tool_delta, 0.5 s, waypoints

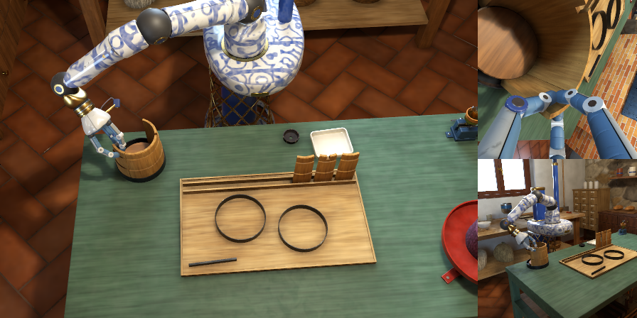R -364 1296 868, 56 69 -45, 14 -62 -78, 2, tips 0 -8 145, 6 2 145, -12 7 146. Base. Camera 1442, 0 84 54, 100 0 0

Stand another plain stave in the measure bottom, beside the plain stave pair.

R497497504500500500498t500503498i494498496m506497497 B500501500
